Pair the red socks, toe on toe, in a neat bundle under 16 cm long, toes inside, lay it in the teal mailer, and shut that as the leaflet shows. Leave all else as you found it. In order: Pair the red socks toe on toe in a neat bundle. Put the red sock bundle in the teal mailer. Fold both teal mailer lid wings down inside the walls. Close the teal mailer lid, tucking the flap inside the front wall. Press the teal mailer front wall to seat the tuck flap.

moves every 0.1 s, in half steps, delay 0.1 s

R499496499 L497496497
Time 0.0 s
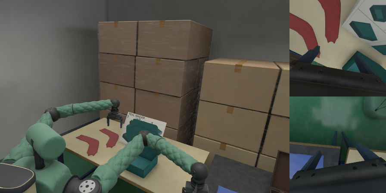C516 R576704443500600500402500522110e506662544 L442680620500600500598500478110e321642585

R503480503503496492500 L494498505
R510456510506492480497 L488502514501502499495
R521420519513486466500 L484504521501504499500
R529386528516480452500 L482506522500504500495
R534362531516474444500 L482506525500504500500
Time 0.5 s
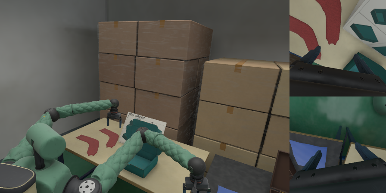C516 R579696445512599505402511516107e503656545 L440681623500600500597500477105e320642585

R534350531511472441496 L480508532501506499495
R533348527504470442500 L477510537501508499500
R530344527495470445500 L474512543501508499496
R523346528488470449500 L473512544503508500500
R517344530481470450495e456486514 L473512547503508500495e503516503
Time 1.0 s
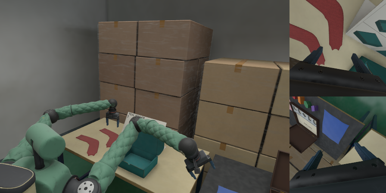C516 R588655454558579520420560492103e492636545 L435685633501600501596500471093e318646586

R513344534475468452500e460498516 L470514547501508499500e503514506
R509346539469470455500 L470514547501508499495
R506348544463472458500 L469514548501508499500
R500348550458472460496 L471514549503508500495
R494354552453476464500 L471512549503508500500
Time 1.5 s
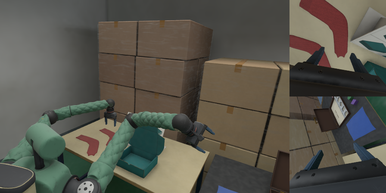C516 R591616464579557521455578456094e483631546 L428689646501600502593499464078e315649586

R488354555452478466500 L473512547501510499495
R482360555452480469500 L471512546501508499500
R475358556447482470495 L470514547501508499496
R470362556446488471500e492530515 L471512546503508500500e515516502
R465362557444492473500e497532514 L470512547503508500495e517516503
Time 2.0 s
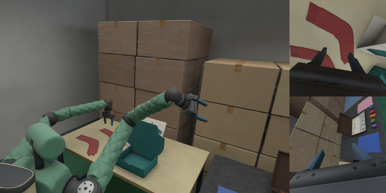C516 R586580478590541515487557419089e478631548 L421693659502600502590499457069e314653587

R461364558443494474500e498530513 L471512549503508500500e520518504
R454364559440498474496 L471514549501508499495e520522504
R448370559437504474500 L470512547501508499500
R444370560434510474497 L470514547501510499495
R441376560436516475500 L471516546504510499500
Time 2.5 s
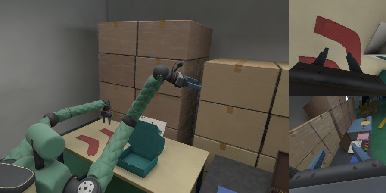C516 R575546493597524498496510401082e478633549 L414697672503600504587499450054e315655588

R437378561434522474500 L471518546504508499495
R433386563434528474500 L470516547503508500500
R430394563434532474495e537552504 L470518547501508499496
R428406567437536471500e548560502 L474520543501508499500
R430416568440540471500 L475524540501508499496
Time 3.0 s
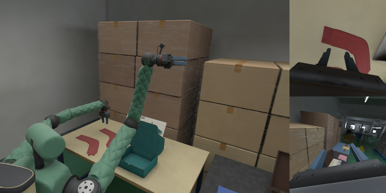C516 R558517509595493471471458414077e482638549 L407702684504600505582499443045e317659589

R430430571444544470500 L480526535503508500500
R425440575446546468495 L478528532503508500496
R421452582449548466500 L482526528503506500500
R416462589450550464500e576568479 L482524525501506499500
R419476589453548464500 L488520519
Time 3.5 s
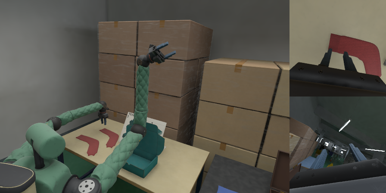C516 R539501529572451451431441458072e495650548 L402710693505600506579500438037e321664589

R422488589457548466497 L488514514501504499500
R434496575467540471500 L491510508
R450500552477528478500 L490508507501502501497
R469500529486516485500 L493506504
L496500501500502500500
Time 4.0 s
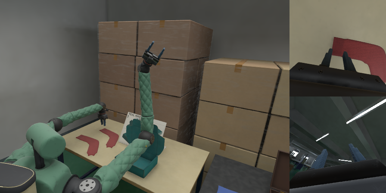C516 R523500547541423450412453500069e510661542 L400714697505600506577500436034e322666590

L496498498
R496496498
hold
hold
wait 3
R492494494
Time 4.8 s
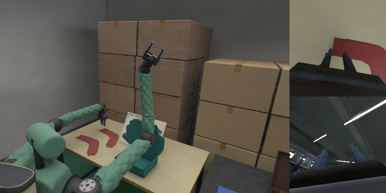C516 R522500549537421451410456503069e512662541 L400715698505600506576500435034e323667590

hold
hold
R496496496
Re506506497
hold
R492496497496508496500
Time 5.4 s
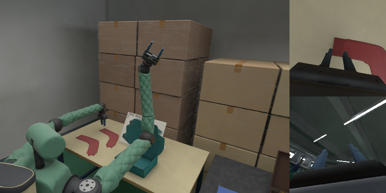C516 R521499548537421451410456503069e512661540 L399715698505600506576500435034e323667590

R480498499489518488500
R472500499482532478500
R460504501477544469500
R453510505472554464497
R444520516469558461500e611518396
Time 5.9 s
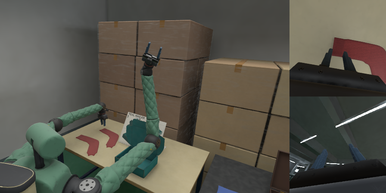C516 R518500549521414454408466521069e523664533 L399715698505600506576500435034e323667590

R437532529470558459500
R431544540473560457500
R419560551476560454497
R412574552482558451500
R397590557488554449500e556478407
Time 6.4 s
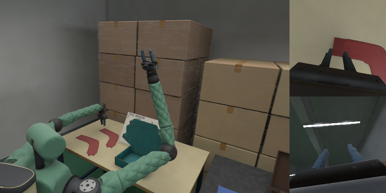C516 R501510557467407482431511572063e548666507 L399715698505600506576500435034e323667590

R392598557493548449500e543472419
R390606561496540449495
R396610564499536449500
R404616570498532450500
R415622573499530452500
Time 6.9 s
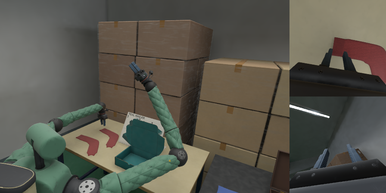C516 R475536572429430508475535590058e558660488 L399715698505600506576500435034e323667590

R424622571499526455496e502478487
R425626570500524456500e497474494
R425630570500522453500e494472500
R428632567500520453500e491472505
R431632564499520452496e488466508
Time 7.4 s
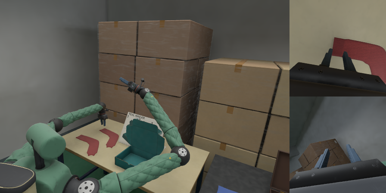C516 R456568591412461526511538592054e559654483 L400715698505600506576500435034e323667590

R434636558499518449500e484456509
R437638553499516446500e480450513
R442640549499512443500e475446518
R446646545498510442495e471442522
R453650541498508439500e464434526
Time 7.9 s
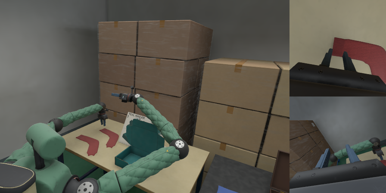C516 R442600605408497539536528589050e556643484 L399715698505600506576500435034e323667590

R462648535497506438500e456430530
R466652531495502433500e446426539
R471656527494496429496e436426551
R477654522491492429500e426428561
R482652516488488429500e415434571
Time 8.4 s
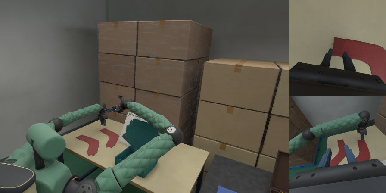C516 R431644616424551540548503587041e545624489 L399715698505600506576500435034e323667590

R488650514486484429500e405442580
R494650511481478427495e395452592
R498642507478476430500e389468601
R504632502477474434500e387484602
R506624497472472438500e392504604
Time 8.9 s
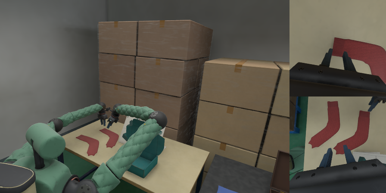C516 R430683620464591522530489595036e522608506 L399715698505600506576500435034e323667590

R506598497473476451500e413526595
R502570496479482465500e442542579
R502538496488488481497e471542551
R502512496496494493497e486530532
R500500494500498497497e492520521
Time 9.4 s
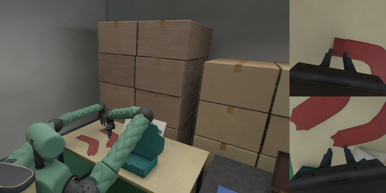C516 R431706620498600501510500599036e505611523 L399715698505600506576500435034e323667590

R499496496
hold
hold
hold
hold
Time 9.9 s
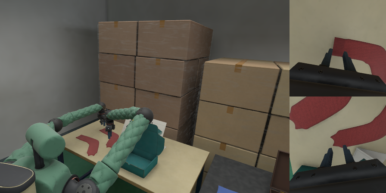C516 R431707620500600500509500600033e505611524 L399715698505600506576500435034e323667590

hold
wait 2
R501498499
R503498500
hold
hold
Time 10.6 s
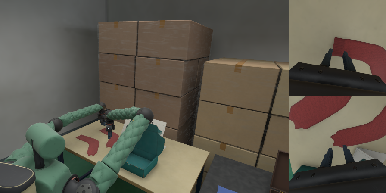C516 R432707620500600500509500600033e505611524 L399715698505600506576500435034e323667590

hold
R499522499 L500512497
R500550500 L500528497e533522500
R501576501 L502542496
R501580501e513578540 L501544499500498500500
R500566500e514576536 L500540497
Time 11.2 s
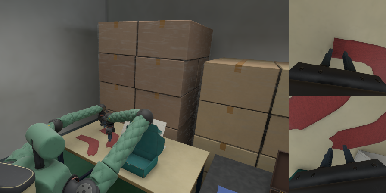C516 R432716621500600500509500600033e505616527 L400720698505600506576500435034e323668590

R501548499 L500534497
R499532499 L499528496
R497526497 L497526494
R499516499 L497514497
R500510500500500500490 L500512497500500500490
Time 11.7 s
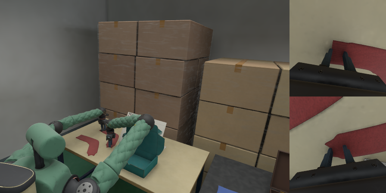C516 R432729621500600500509500600033e508625530 L400729698505600506577500436034e322673590

R500510506497500500490 L504512493500500500490
R501510513497500500490 L509512489500500500490
R501510516497500500490 L513512488497500500490
R502510517499500501490 L515512486497500500490
R501510510500500500491 L512512489500500500490
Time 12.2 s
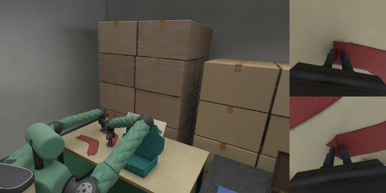C516 R432729623500600500509500600023e507626532 L401729696505600507577500436024e323674590

R501506501500500500494 L504508493500500500493
R499486496 L499488493499500499494
R497460491 L493462490
R493424487499500499495e492474491 L488424484e500468497
R489396483e491462487 L482394478e499454496
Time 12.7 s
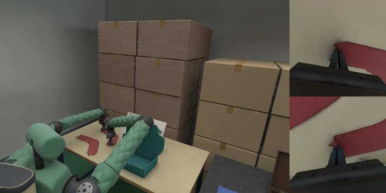C516 R432727625500600500509500600003e507626531 L402727695505600505577500436005e322673590

R484386477500498500500e491462487 L477384472e495456494
R481396474500496500500e493470487 L469398466499496501490e486464494
R473420465500492500500e490476490 L453422456497492503500
R465446453500488500500e492484494 L438444443496488501500
R457466445499486501500e494490497 L426468432494486503500
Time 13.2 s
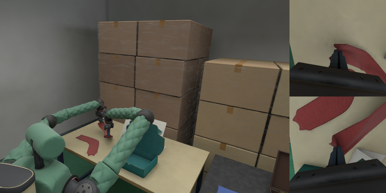C516 R428702618500600500506500600002e506613524 L395702687504600506579500438004e309659588

R453482440499484501500 L419480425493484504500
R454492439500484500500 L421492424493484504500
R458496443500484500500 L426496429493484504500
R469494455500488500500 L443498444494486503500e447504487
R481496471499492501500 L466498463496490501500
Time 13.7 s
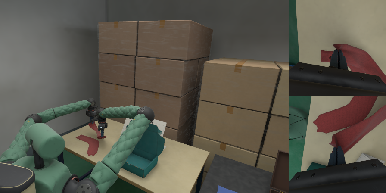C516 R416697604500600500492500600002e506608520 L376697670501600502586500449004e282657583

R492498483 L485498481
L497498491
L500498497
hold
hold
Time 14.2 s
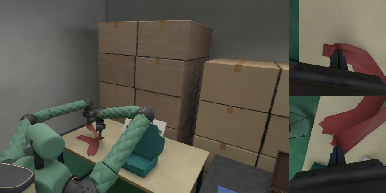C516 R414697600500600500489500599002e507608520 L371698665500600500588500453004e276656581

hold
L502494496
L503494494
hold
hold
